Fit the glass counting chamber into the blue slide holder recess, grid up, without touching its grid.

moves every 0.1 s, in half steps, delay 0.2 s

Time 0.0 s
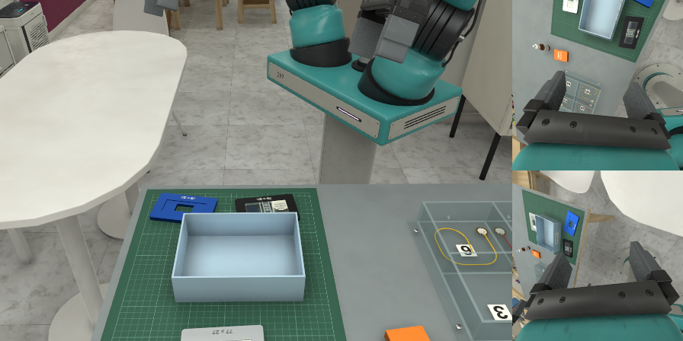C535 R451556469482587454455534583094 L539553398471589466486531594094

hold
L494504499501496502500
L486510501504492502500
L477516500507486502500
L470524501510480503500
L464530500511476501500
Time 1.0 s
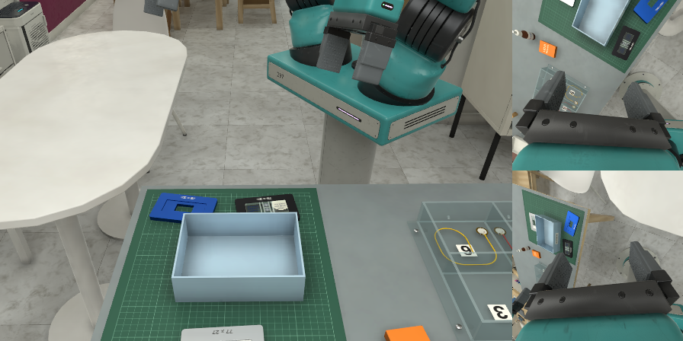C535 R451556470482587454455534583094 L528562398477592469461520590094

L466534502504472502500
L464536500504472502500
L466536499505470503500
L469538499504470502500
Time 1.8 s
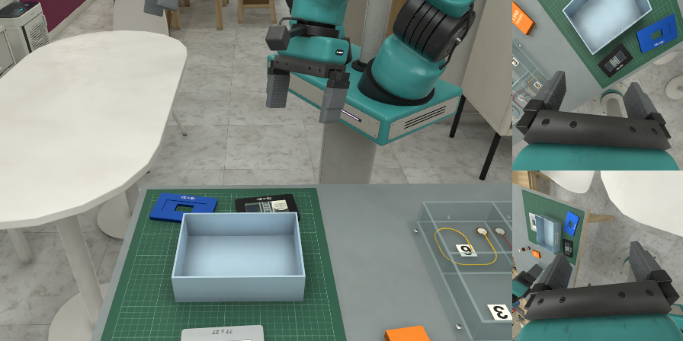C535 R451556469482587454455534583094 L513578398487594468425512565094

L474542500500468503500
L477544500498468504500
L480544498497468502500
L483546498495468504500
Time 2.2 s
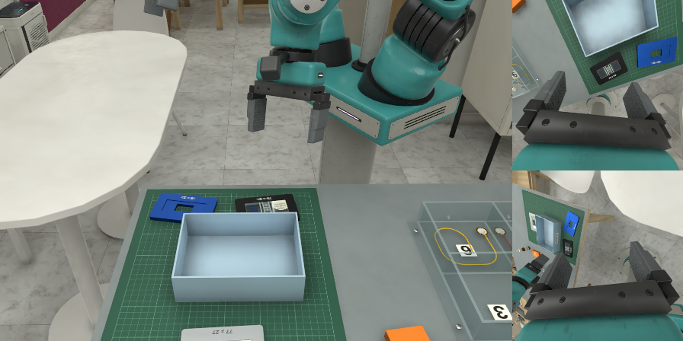C535 R451556469482587454455534583094 L508588398493594465411510545094

L484546500497468505500
L484548500497468505500
L487548500494468505500
L492548499492468506500
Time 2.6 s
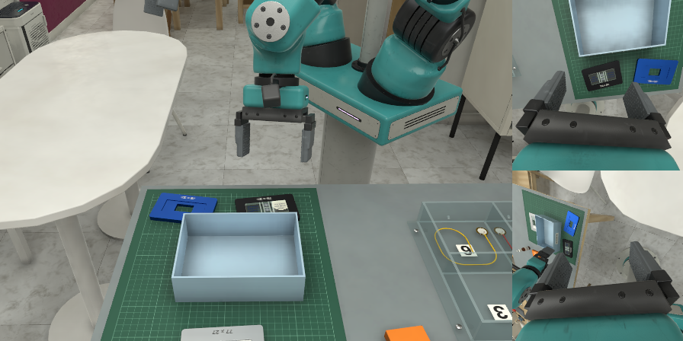C535 R451556469482587454455534583094 L504598398499593462403508522094

L493548498493468508500
L494544499493472508500
L497538500494474505500
L498530501495480504500
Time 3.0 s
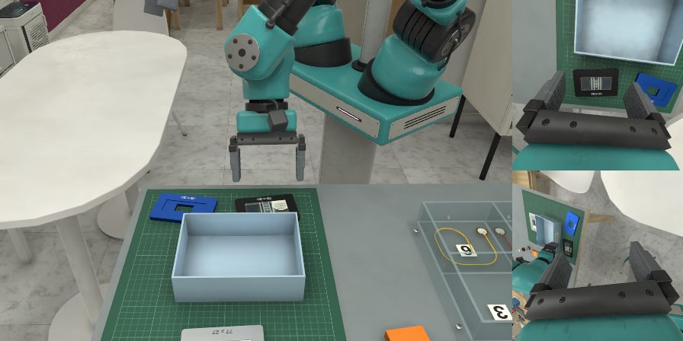C535 R451556469482587454455534583094 L503609398504591458400503498094

L500524500495486504500
L500514500497492502500
hold
hold
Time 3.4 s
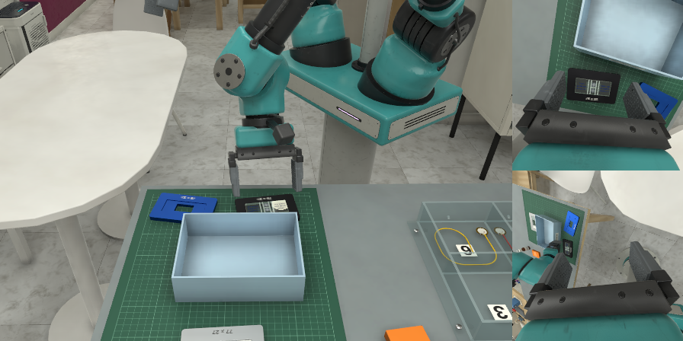C535 R451556469482587454455534583094 L503614398506589456401500487094

L500502500500500500492
L503514500
L503526500501498502500
L503532500
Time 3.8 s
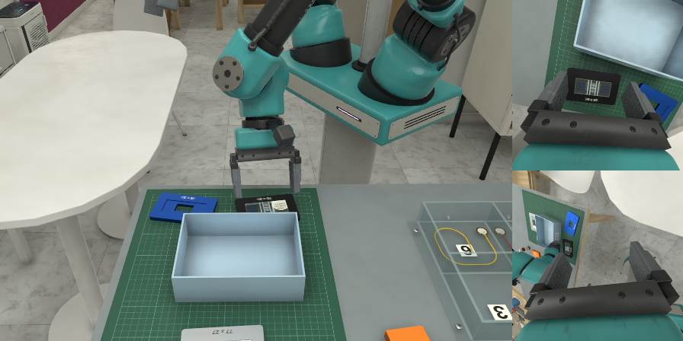C535 R451556469482587454455534583094 L503615398506589456401500486086

L503532500500498500500
L501528502
L500522500
L500516500
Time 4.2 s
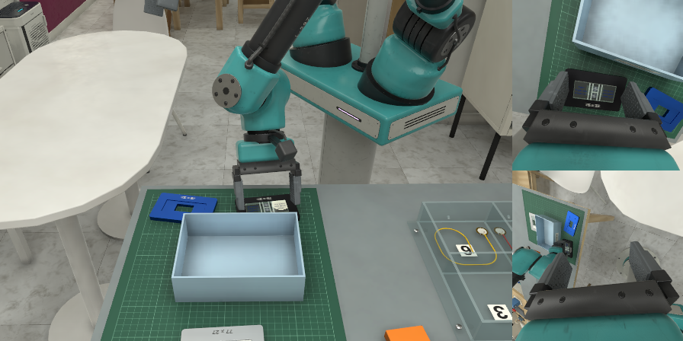C535 R451556469482587454455534583094 L503622398507590456401500485086

L500510500
hold
hold
L500504500500500500495
hold
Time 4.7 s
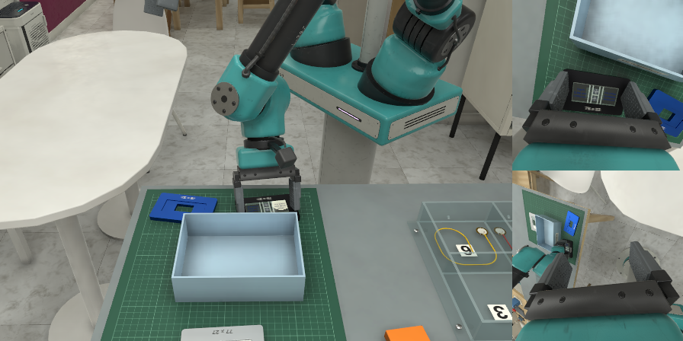C535 R451556469482587454455534583094 L503624398507590456401500485086

L500504500500500500495
hold
L500504500500500500495
hold
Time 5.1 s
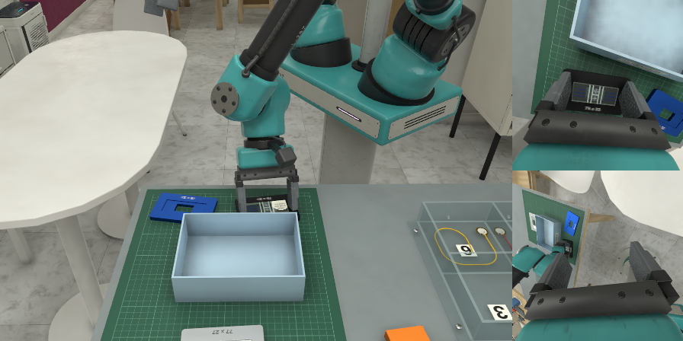C535 R451556470482587454455534583094 L503624398507590456401500485079

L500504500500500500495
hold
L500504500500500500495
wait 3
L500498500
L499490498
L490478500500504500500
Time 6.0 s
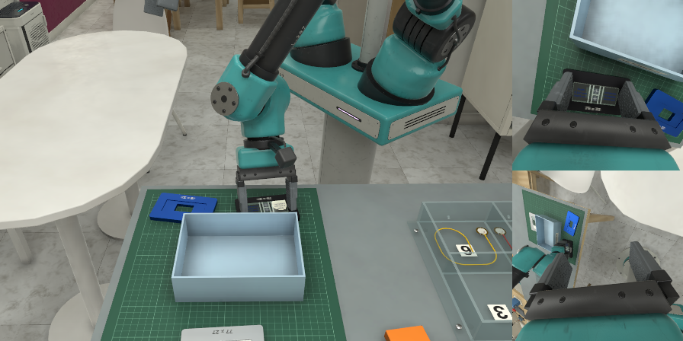C535 R451556469483587454455534583094 L503624398507590456401500485074

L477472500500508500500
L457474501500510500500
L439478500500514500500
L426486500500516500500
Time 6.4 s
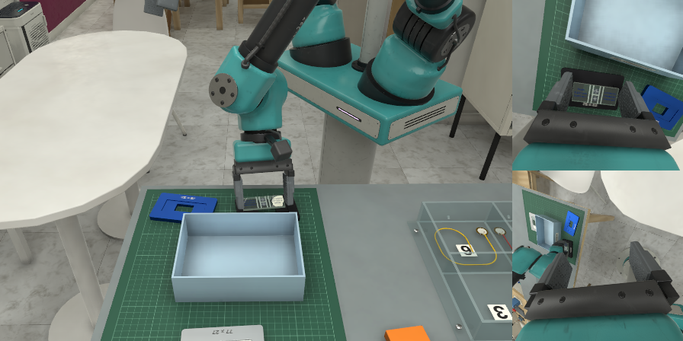C535 R451556469482587454455534583094 L500619398505590456401500489075

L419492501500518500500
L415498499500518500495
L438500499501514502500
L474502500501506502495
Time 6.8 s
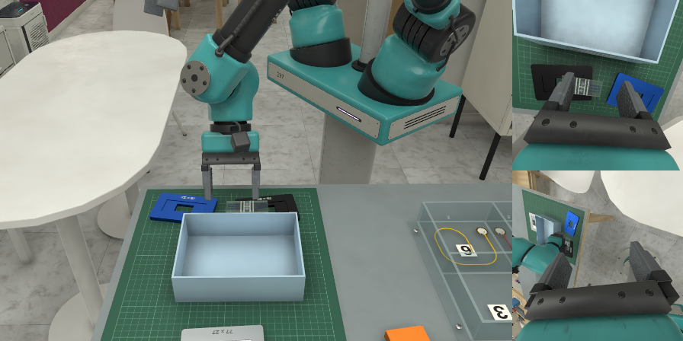C535 R451556469482587454455534583094 L483616398500590455400500501070

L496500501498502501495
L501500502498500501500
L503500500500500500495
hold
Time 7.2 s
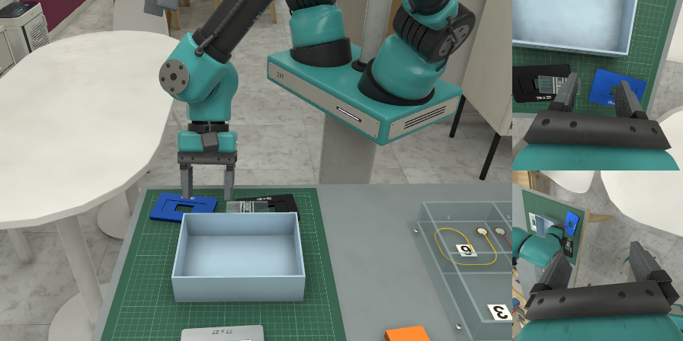C535 R451556469482587454455534583094 L477616398497589455400500506060

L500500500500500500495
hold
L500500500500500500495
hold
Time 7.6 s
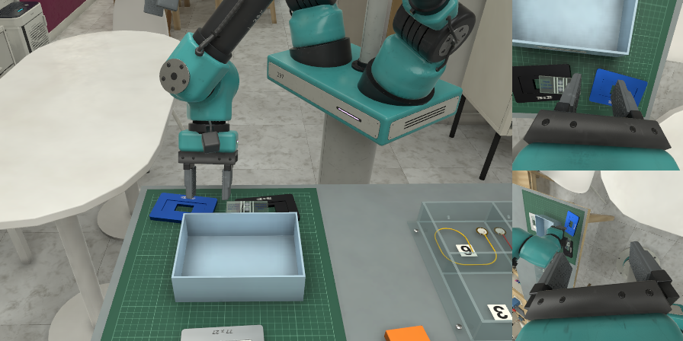C535 R451556469483587454455534583094 L477616398497590456400500506050

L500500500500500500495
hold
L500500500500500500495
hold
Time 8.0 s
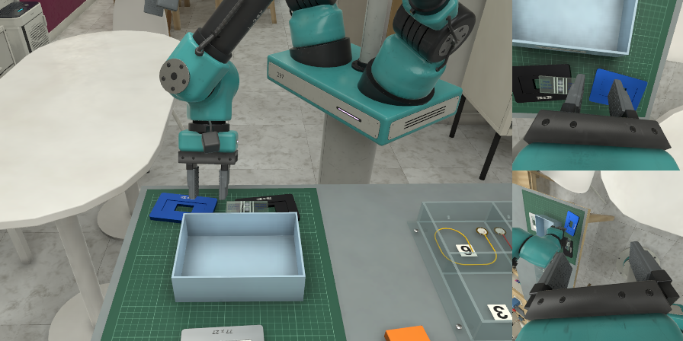C535 R451556469483587454455534583094 L477616398497590456400500506040

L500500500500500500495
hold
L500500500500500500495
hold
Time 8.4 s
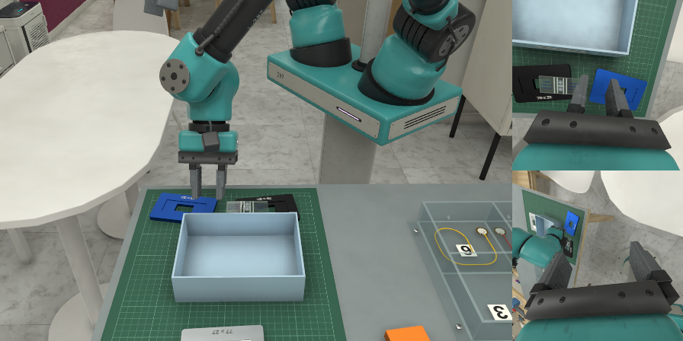C535 R451556469483587454455534583094 L477616398497590456400500506030

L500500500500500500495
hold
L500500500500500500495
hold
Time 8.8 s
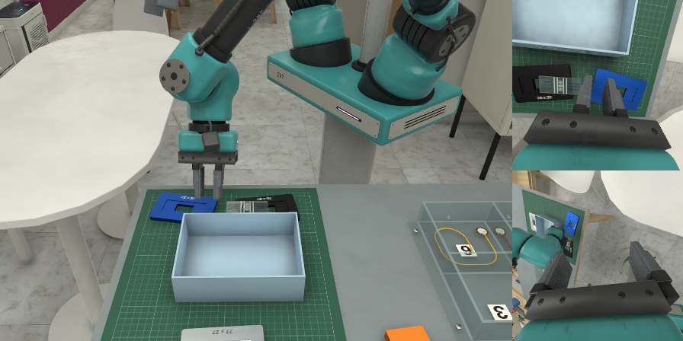C535 R451556469483587454455534583094 L477616398497590456400500506020

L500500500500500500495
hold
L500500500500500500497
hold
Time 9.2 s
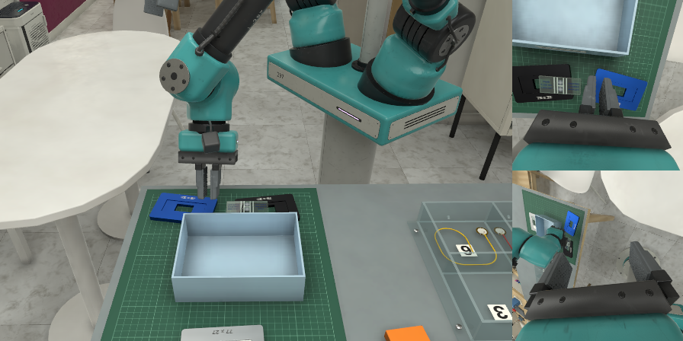C535 R451556469483587454455534583094 L477616398497590456400500506009

L500500500500500500540
L513502500500498500540
L533502499500496500540
L552504497500494500540
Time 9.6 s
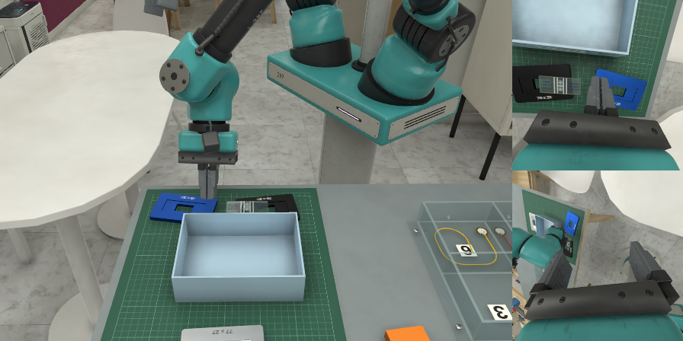C535 R451556469483587454455534583094 L477616398497590456400500506010

L563504498500492500540
L557504498500492500540
L543504499500494500540
L527502499500496500540
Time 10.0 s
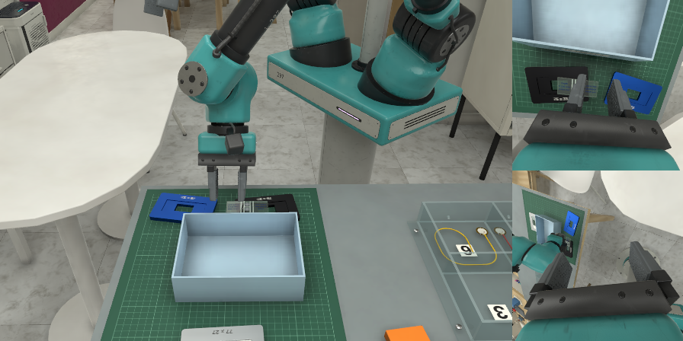C535 R451556469483587454455534583094 L489617398500590455400500501046

L512500498500498500535
hold
hold
hold
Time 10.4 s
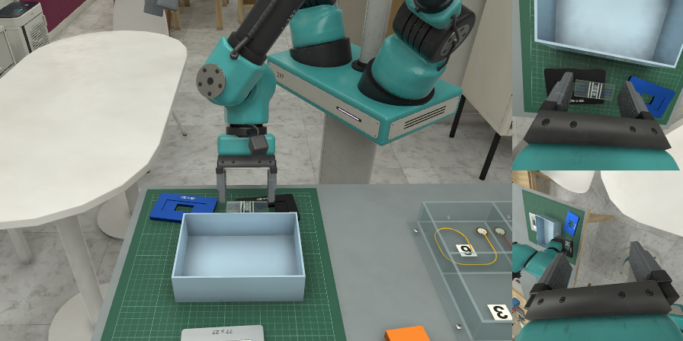C535 R451556469483587454455534583094 L494618398500590456400499498082

L498512501499502498495
L498524501
L500526500500500500497
L502518499
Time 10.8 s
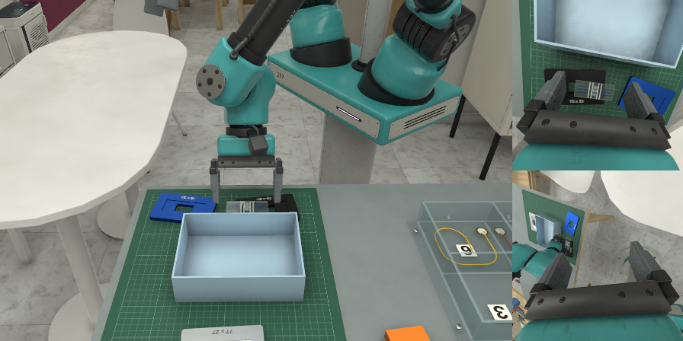C535 R451556469483587454455534583094 L494619398501589455400500499089

L500512500
L500508500
L500504500
hold
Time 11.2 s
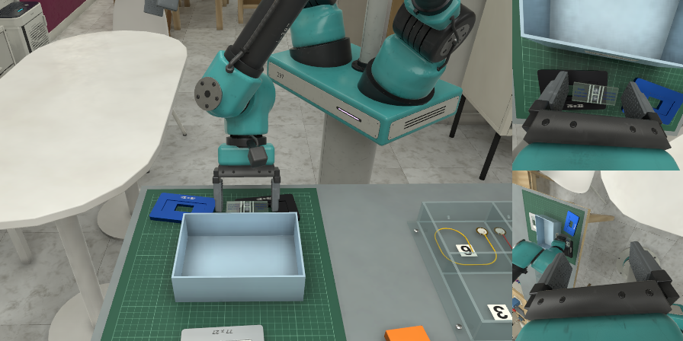C535 R451556469482587454455534583094 L494623398501589455400500499086

hold
L500500500500500500495
hold
L500500500500500500495
hold
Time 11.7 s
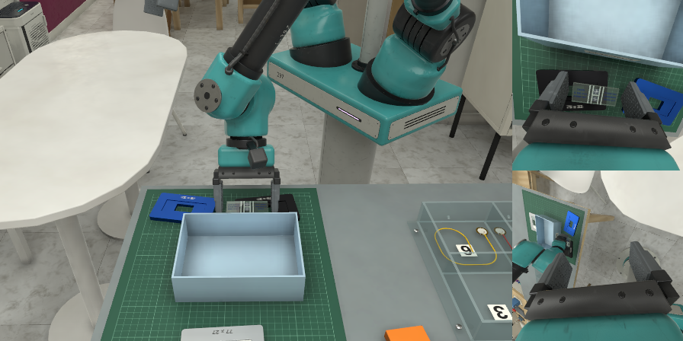C535 R451556469483587454455534583094 L494624398500589455400500499081

L500500500500500500495
hold
L500500500500500500495
hold
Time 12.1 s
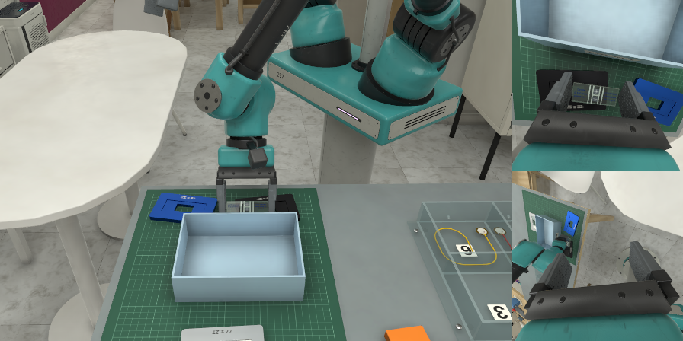C535 R451556469483587454455534583094 L494624398501589455400500499074

L500500500500500500495
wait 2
L500496500
L498490501
L488484502500504500500
L474480500502506499500
L454482501502508499500
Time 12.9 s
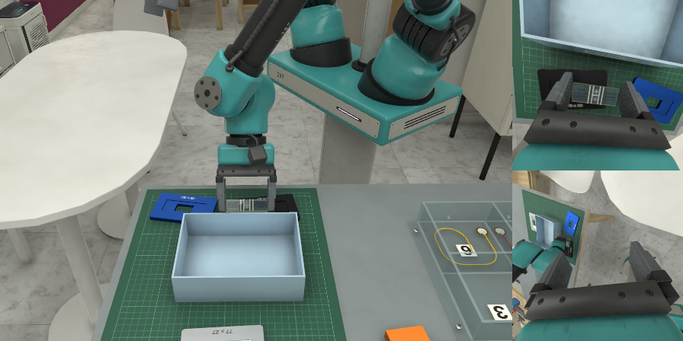C535 R451556469483587454455534583094 L493622398500589455400500500074

L439488500500510500500
L427494502498512501500
L422496501498512501500
L427502502500512500500
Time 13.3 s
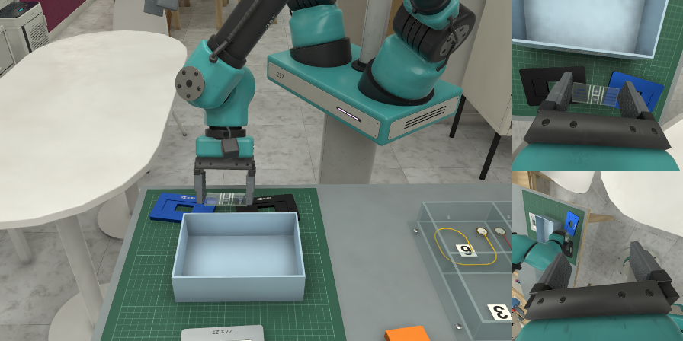C535 R451556469482587454455534583094 L480619398497589455400500507074

L437508502500510500500
L454512501501508502500
L469514499501506502500
L484514500
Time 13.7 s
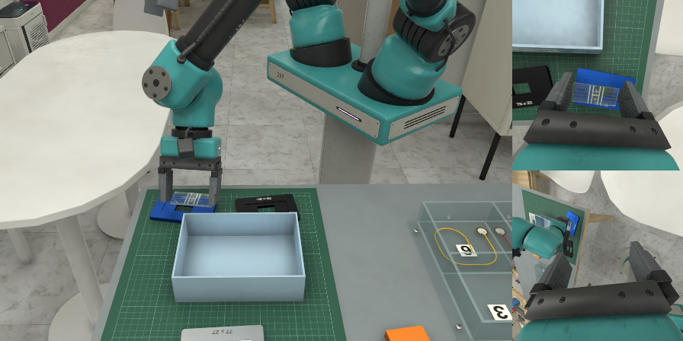C535 R451556470482587454455534583094 L467620399494590456401501514074

L496510501498502501500
hold
hold
L500500500
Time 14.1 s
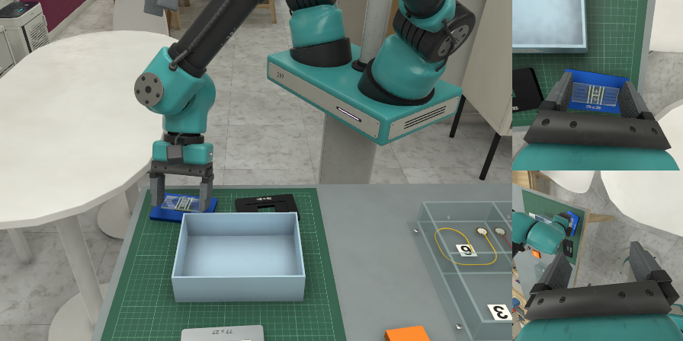C535 R451556469482587454455534583094 L465622399492589456401500517074

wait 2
L500502500
L497504500
L497506500
L500508500
L500508500
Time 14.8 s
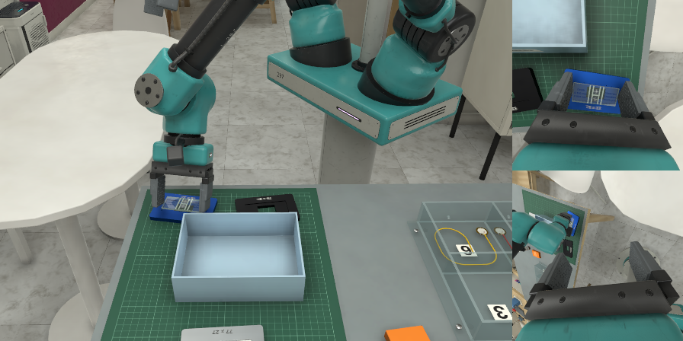C535 R451556469483587454455534583094 L464623399493589456401500516074

L500506500
L500506500
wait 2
L502506499500500500515
hold
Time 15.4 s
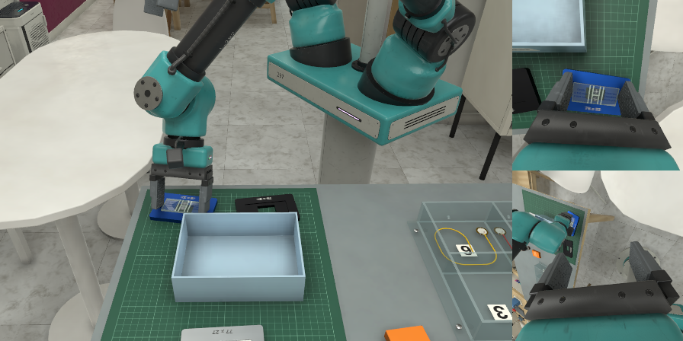C535 R451556470482587454455534583094 L464624399492589456401500516074

hold
hold
L500506500
hold
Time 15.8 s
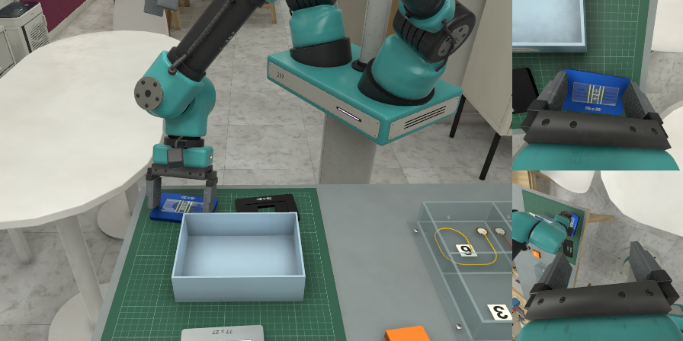C535 R451556469483587454455534583094 L464624399492589456401500516089

L500502500
L500494500
L501478502
L501460504
L502448509
L501436514
L502432522
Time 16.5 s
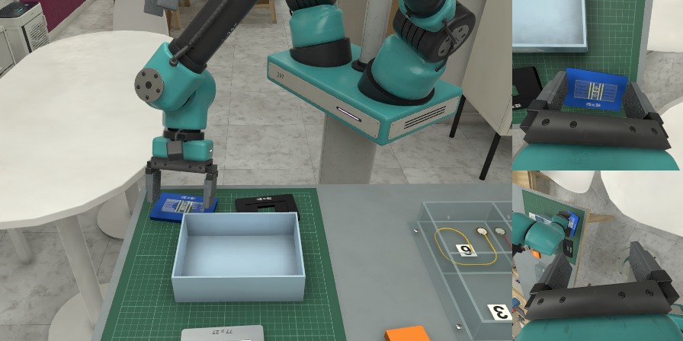C535 R451556469483587454455534583094 L465618399493589456401500516089

L504438525
L503450523
L503462520
L503476513
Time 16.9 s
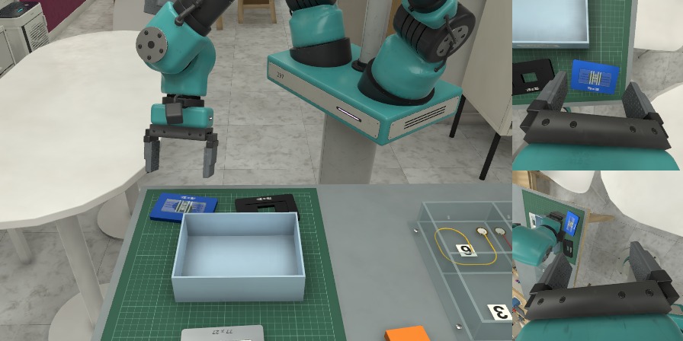C535 R451556469483587454455534583094 L465604404492589456401500516089

hold
hold
hold
hold
